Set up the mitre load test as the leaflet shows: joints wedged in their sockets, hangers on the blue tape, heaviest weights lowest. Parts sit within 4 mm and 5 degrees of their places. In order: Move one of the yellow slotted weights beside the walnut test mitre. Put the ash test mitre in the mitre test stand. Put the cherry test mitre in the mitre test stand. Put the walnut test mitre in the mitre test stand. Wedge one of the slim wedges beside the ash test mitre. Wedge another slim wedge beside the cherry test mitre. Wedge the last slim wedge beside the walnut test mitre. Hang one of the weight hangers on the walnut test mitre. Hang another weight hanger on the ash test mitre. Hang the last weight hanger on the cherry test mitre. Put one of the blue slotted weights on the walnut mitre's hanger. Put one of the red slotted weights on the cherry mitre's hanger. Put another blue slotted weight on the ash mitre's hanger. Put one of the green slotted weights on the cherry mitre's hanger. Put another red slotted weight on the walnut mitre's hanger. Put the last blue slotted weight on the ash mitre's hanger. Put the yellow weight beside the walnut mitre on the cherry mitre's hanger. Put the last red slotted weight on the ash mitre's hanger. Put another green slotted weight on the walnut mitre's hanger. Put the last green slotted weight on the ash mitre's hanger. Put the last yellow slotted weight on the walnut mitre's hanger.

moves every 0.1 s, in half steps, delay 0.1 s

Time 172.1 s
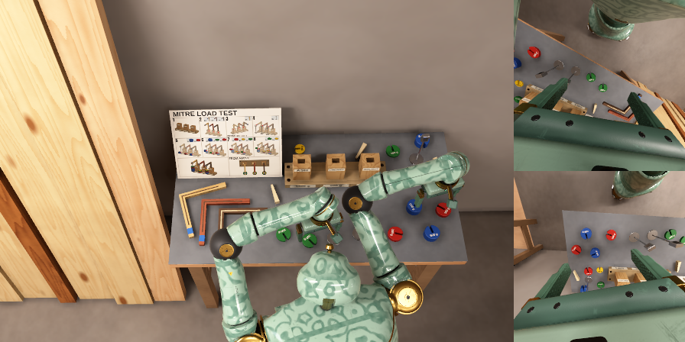C561 R626901444500600501404500472110e562876431 L533898414500600500404500473110e466856390

hold
R501498497
R501494497
R501490497e501492497 Le498496501
R499484498e502488496 L501500497e498492501
R501480497e502484496 Le497488502
R501476497e503480493 Le497488502
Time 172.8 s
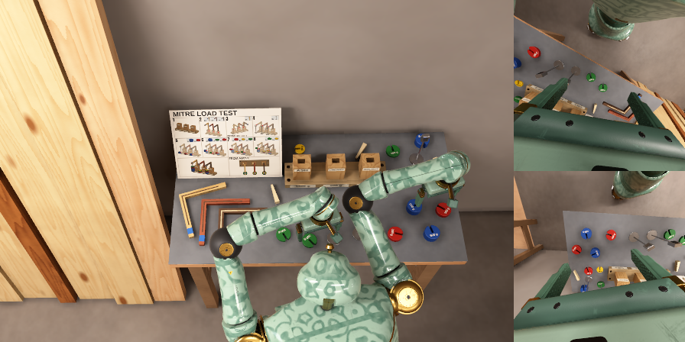C561 R626899443500600500404500472110e562874431 L533898414500600500404500473110e466855390

R500472500e504476491 Le496486500
R500470500e504474491 Le497486502
R501466497e504468491 Le497482502
R501462497e503466489 Le497480502
R501460497e504464488 L499502498e496480500
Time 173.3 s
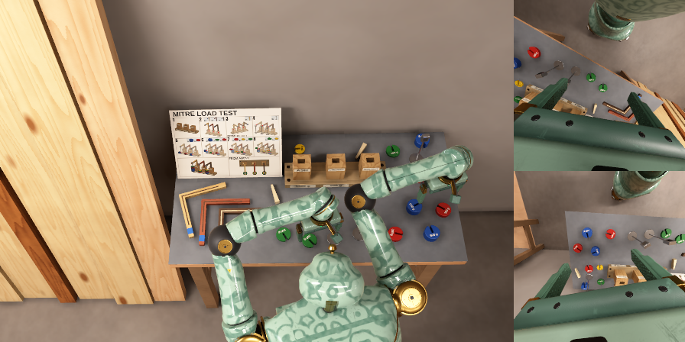C561 R626892443500600500404500472110e563868428 L533899414500600500404500473110e465852391

R500460500e504462488 Le498480501
R500456500e504460488 Le498480501
R500452500e504458488 Le498478501
R501452497e504458488 Le498478501
R499454498e504456488 Le498478501
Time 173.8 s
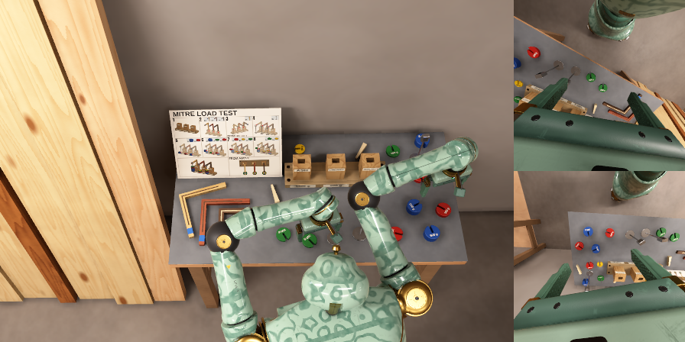C561 R626880443500600500404500472110e564857425 L533899414500600500404500473110e464846391

R500454500e504456488 Le498478501
R500454500e504456488 Le500478500
R502456499e505460490 L501498497e501480502
R500458500e504462491 Le501480502
R500458500e504460491 Le501480502
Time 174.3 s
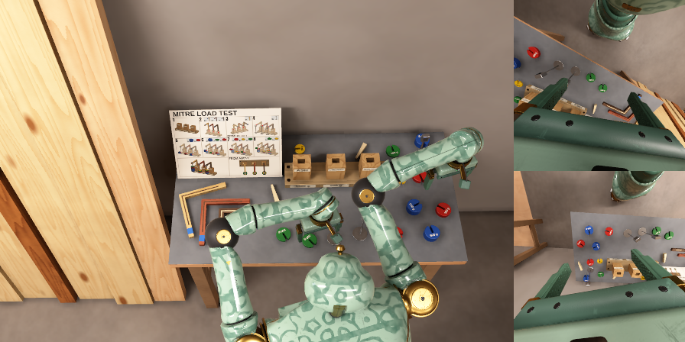C561 R626869443500600500404500472110e565846422 L533899414500600500404500473110e464840391

R500460500e502462492 Le501480502
R500462500e503464493 Le501480502
R500466500e501468494 Le501480502
R499470498e501470497 L501498497e501480502
R499472498e501474497 Le501482502
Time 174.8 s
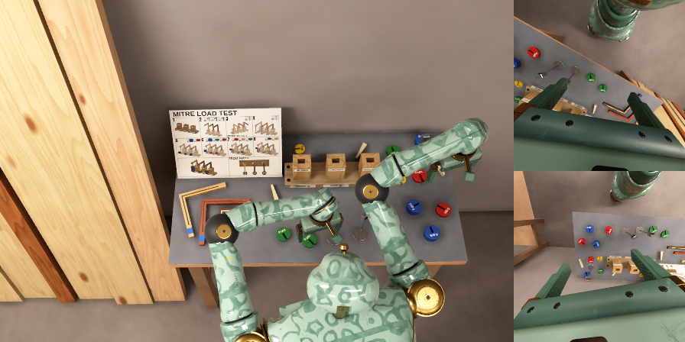C561 R626858443500600500404500472110e566836420 L533899414500600500404500473110e465835392

R500476500e502478496
R502482499e502482496 Le500492500
R500486500
R500488500e501490497 L500496500e500492500
hold
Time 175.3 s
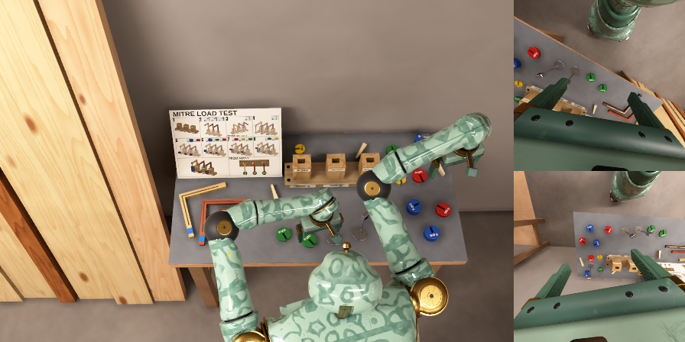C561 R626853444500600500404500472110e567831419 L533899414500600500404500473110e465832392

hold
hold
hold
hold
L502498499498500497500
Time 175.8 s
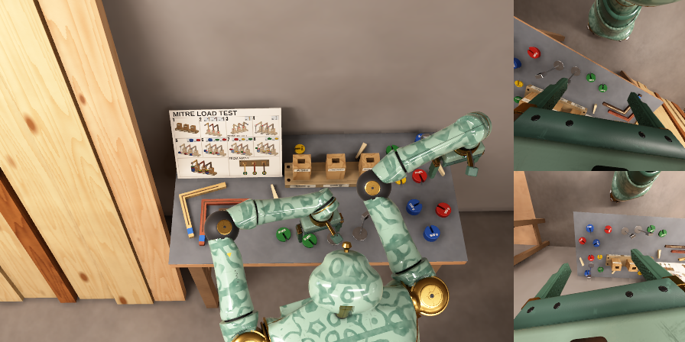C561 R626853444500600500404500472110e567830419 L533899414500600500404500473110e465832392

L503500501496498490500e487504499
L506502501494496483500
L508502505491492475500e467514497
L513500509489488464500e458514493
L516494514487484456500e447522491
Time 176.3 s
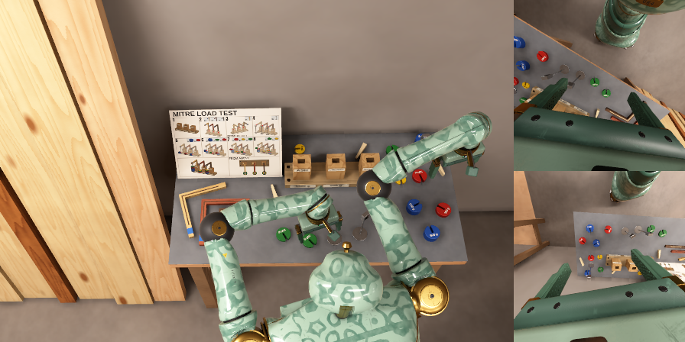C561 R626853444500600500404500472110e567830419 L534899415512599496405510470110e461834392

L517488523487478449500e439532489
L512482535487472442500e431540484
L505474549488462436500e423540475
L491464565490452431500e418544467
L470458585491444430500e417550462
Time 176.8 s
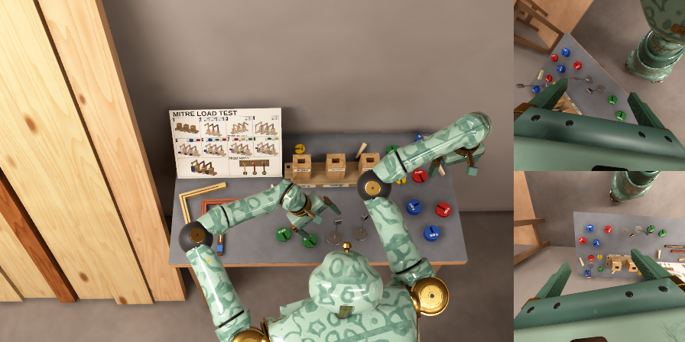C561 R626853444499600500404500472110e567830419 L538895423557582494429546447110e445842388

L443458604494434430500e419552454
L407464620495424435500e421554446
L368476625495414439500e422556436
L326494626494406445500e428552430
L291514610492402453500e437546426
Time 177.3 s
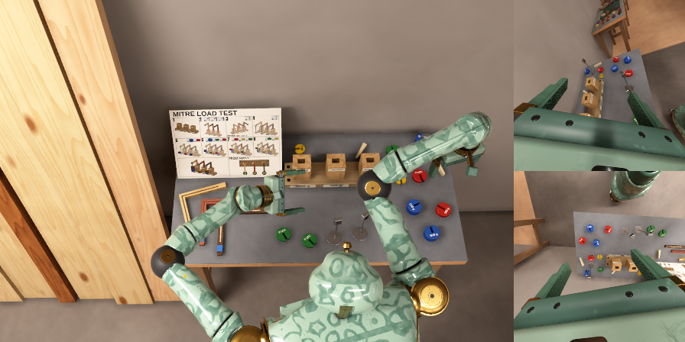C561 R626853444499600500404500472110e567830419 L519886450584537539507564424110e424855375

L263538585491398463500e441544421
L242560556487398472500
L238580518484402479500
L241584483482406486500e464528416
L259592448479412492500
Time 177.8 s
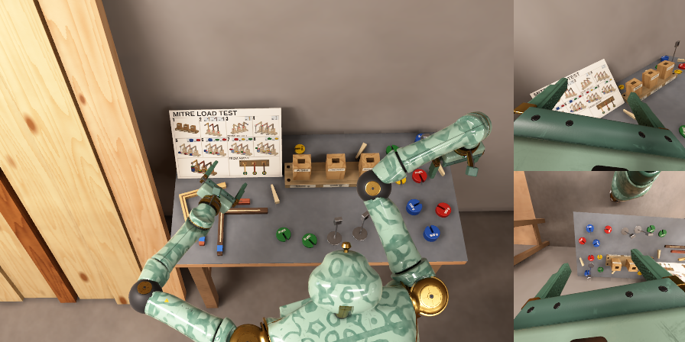C561 R626853444500600500404500472110e567830419 L457897469532523592580544461110e410865355

L282590424477420498500
L313584412478430499500
L344570409479440501500
L377556414481452503500
L412540428485464502500
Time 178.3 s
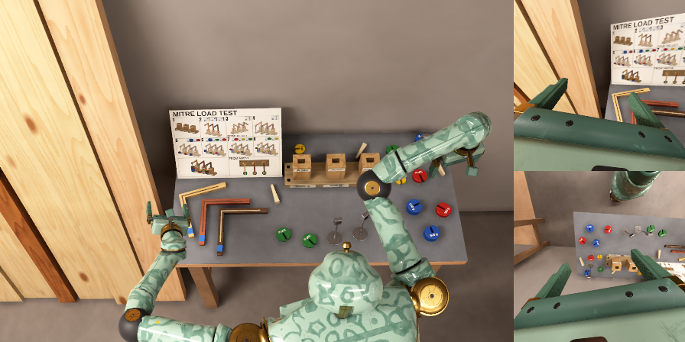C561 R626853444500600500404500472110e567830419 L404919450471540587592538513110e405869337

L442526449489476502500
L471514473494486501500
hold
L499500498
hold
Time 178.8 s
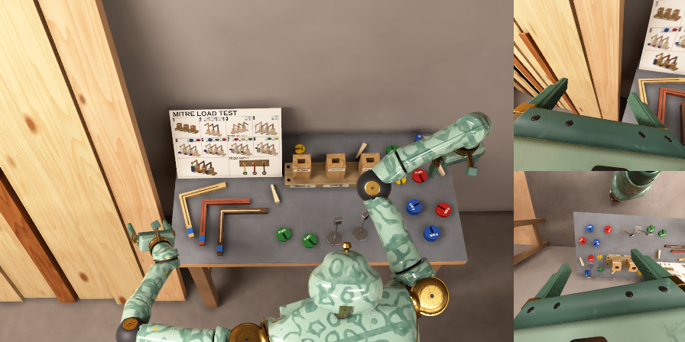C561 R626853444500600500404500472110e567830419 L390926439455547576587541527110e404869332

hold
hold
hold
L502498499
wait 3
R502498496499500498500
R508498490495502496500
R515500479486502490500
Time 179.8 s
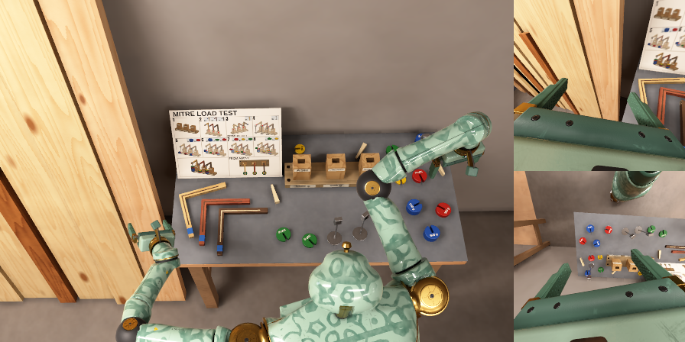C561 R626852443500600500404500472110e567830419 L390926439455547576587541527110e404869332

R525498468478504483500
R532492456470504479500
R538484443461506475500
R540472432452508469500
R541454422442510463500
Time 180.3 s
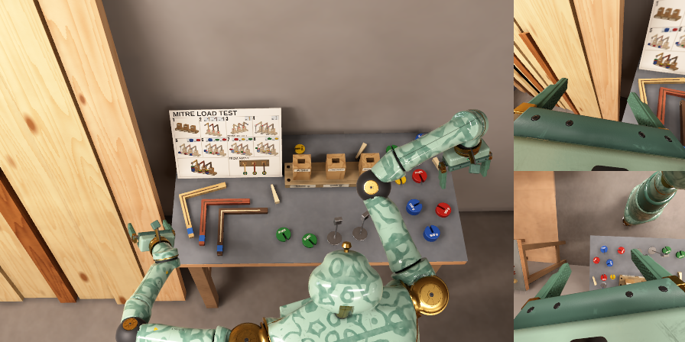C561 R634850432518595474404511475110e567834421 L390926439455547576587541527110e404869332

R534434419434512459500e507548519
R522410422426516454500e508560521
R506382427414520450500e511566521
R479352444403524447500e518574522
R453332470395528446500e532588525
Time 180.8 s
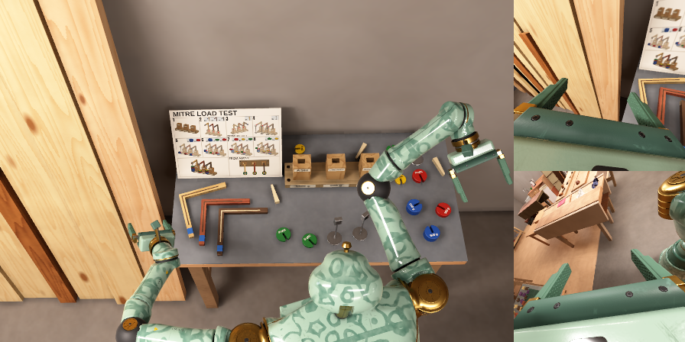C561 R640828413541546422410533473110e569846426 L390926439455547576587541527110e404869332

R446350504403526455500e550602523
R466394521422516473500e572606521
R494434528440506488500e591602514
R503452536447498491500e602598504
R495456553443494488500e606594492 L502498499
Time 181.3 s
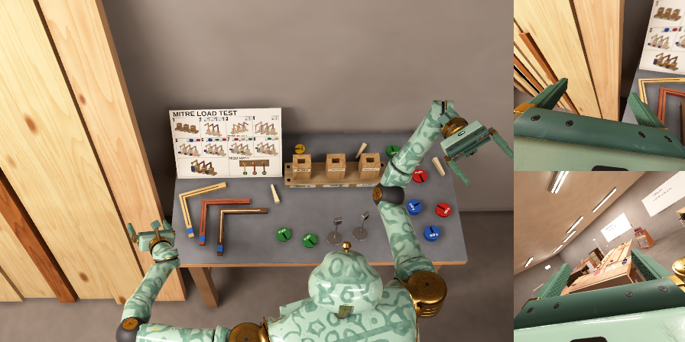C561 R633799415533473410416535459110e584869432 L390925439455547576587541527110e404869332

R475456577434494485500e615590480
R452466608421496479500e618584466
R427486643406500471500e621580452
R405524676397504463500e621568441
R384578703389512454500e620554432
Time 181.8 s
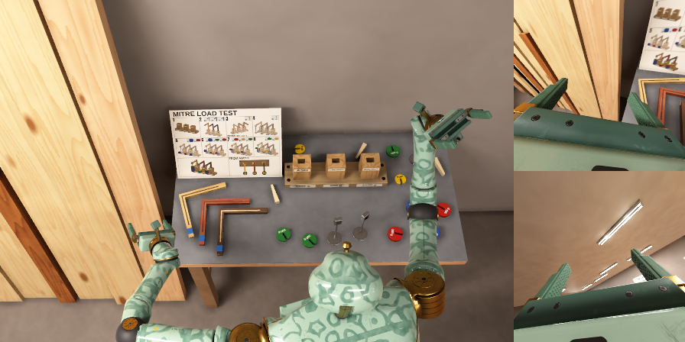C561 R621792442524417449422514439110e613891426 L390926439455547576587541527110e404869332

R365650724377518440500e618540421
R358730726371522425500e610530416
R376782689376516419500e593516423
R406788637388508424500
R441738582410498439500
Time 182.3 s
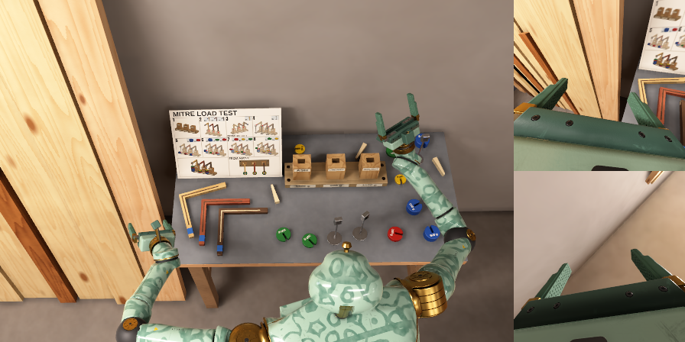C561 R588842494469418549416500446110e640901407 L391926439455547576587541527110e404869332

R462690552421492453500e531502466
R479646534430492468500e517504478
R491624522435492475500e510506482
R497616511438492477500
R506612499441494481500
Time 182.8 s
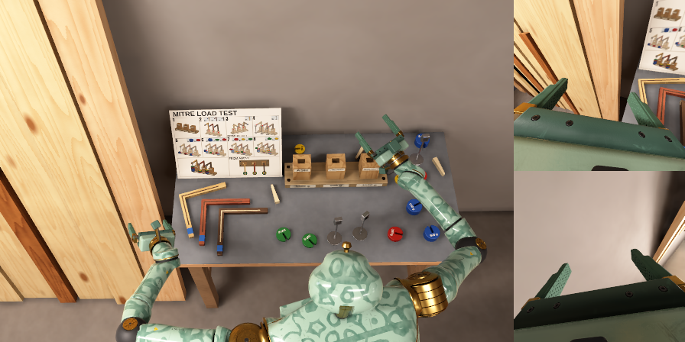C561 R580886505444478580419492442110e648902399 L390925439455547576587541527110e404869332

R510606489444496483500
R513600483447498484500
R517594478451498481500e508500490
R520586471453498482500e506502491
R521576466457498484500e505502490
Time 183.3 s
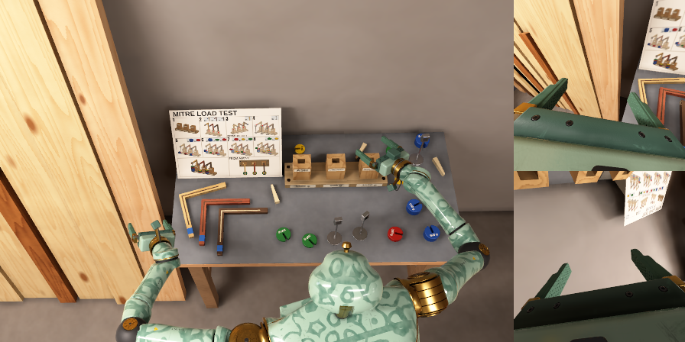C561 R583912501442525577419478446110e650904396 L390926439455547576587541527110e404869332

R523568465463500486500e504502491
R521560466465500486500e505502492
R522552467469502489500e504502495
R521542470474502488500e504500495
R518534472479500489500e502500496
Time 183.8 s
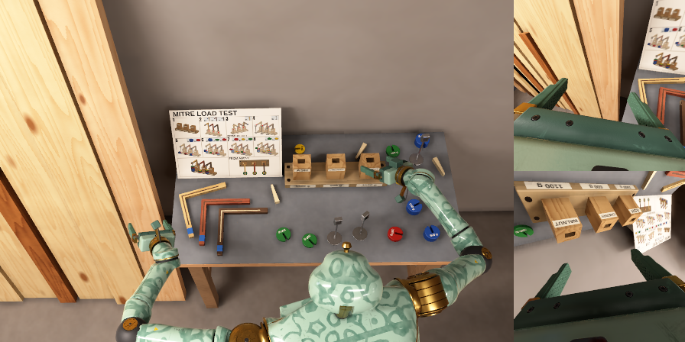C561 R589929493447555565416471455110e651905393 L390926439455547576587541527110e404869332

R516528476483500492500e501500497
R512522481484500493500e501500497
R509514487490500495500
R505508492493500497500
hold
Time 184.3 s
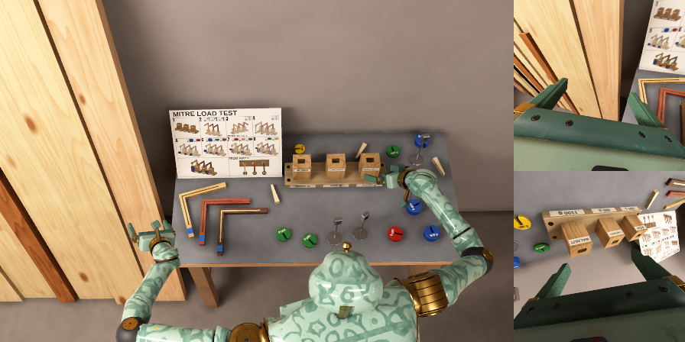C561 R592935488450566557414471459110e652905392 L390926439455547576587541527110e404869332

hold
R482484490511474479460 L532506456480496487500
R461472480520446461460 L568514413460494473500
R454466475524434452460 L587516391451494467500
R455470474524434452500 L587518391448494466500
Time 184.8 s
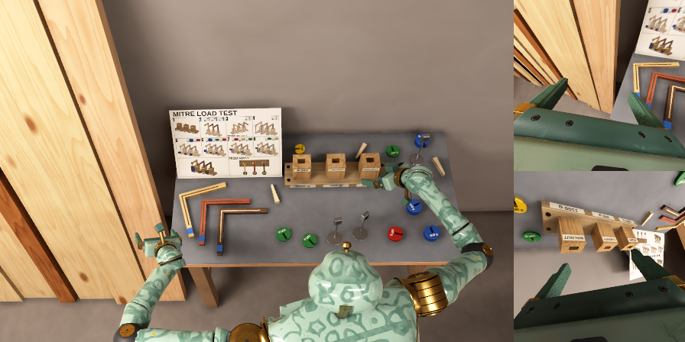C561 R587932485450570551423491437110e652902395 L399927427460564565591534523110e403866327

R456474478522432453500e481490533 L589518390447492467500
R457482477523432455500 L589518390447492467500
R460490478525432456468 L591516386447492465500
R465496477523432457500 L591512389447494465500
R467502478521430458500 L589508390448494466500
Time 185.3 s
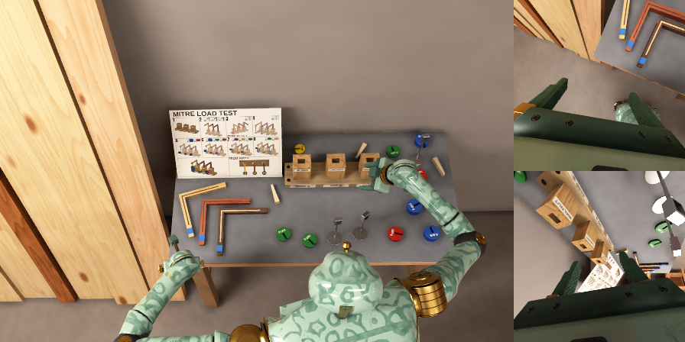C561 R576927479455580538478532408066e647899403 L423932399481594527597514517110e403863321

R470506479523428457500 L583506396450494470500
R471510480522430460500 L563504420462494477500
R475510483520430461500 L543502447473496484500
R478514483520428461500 L522502472
R480520484520426461500 L508502490493500497500
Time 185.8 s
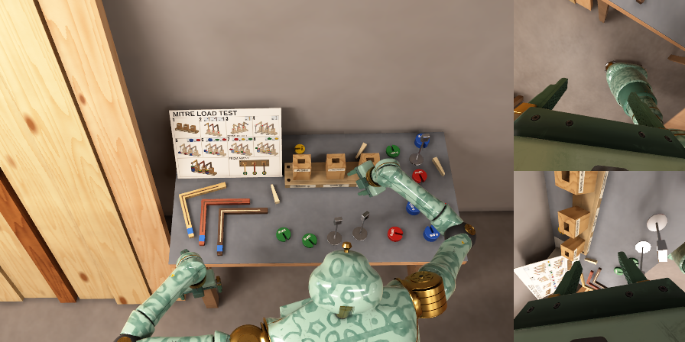C561 R568929473465589529551545426066e640898409 L439933379501600495598500519110e403863320

R483526485519426459500
R487530487518428461500e471512511
R487538487516426462500
R490544488516426462500
R492546491516428462500
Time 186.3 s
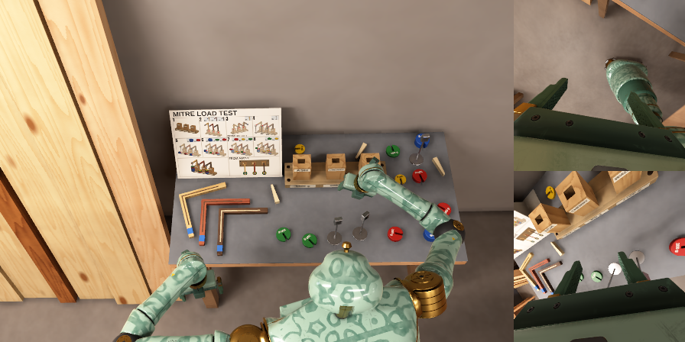C561 R564938470479594526595526485066e633900413 L440933378502600493598499519110e403863321

R493544493513432464500
R494534494511448472500
R497522495507466481500
R498510497504484491500
hold
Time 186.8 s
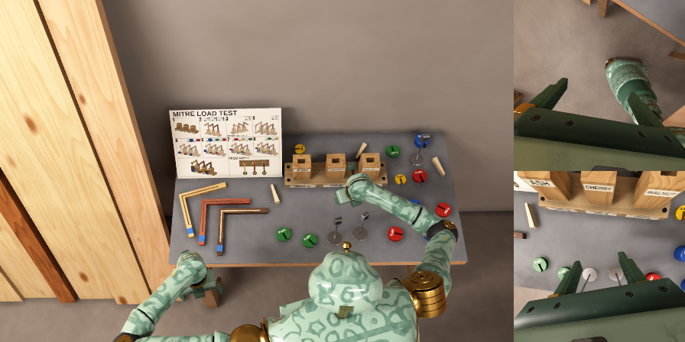C561 R562947468490595529595500532066e629903414 L440933378502600493598499519110e403863321

hold
R502500499
hold
B502499501
B505498503
B509497506
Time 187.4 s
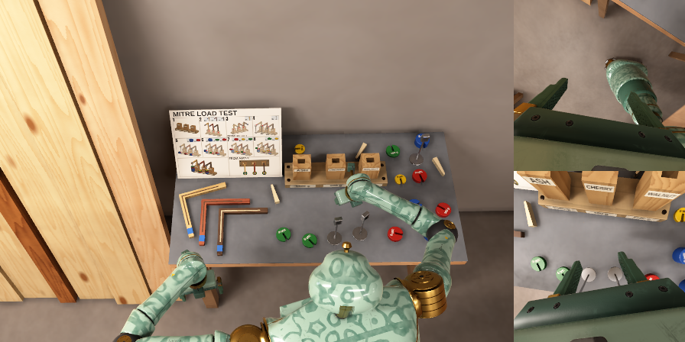C561 R562947469490595529594499533066e629903414 L440933379502600493598499519110e403863321

B512495508
B516494510
L502498499 B519493513
B522492515
B525490516
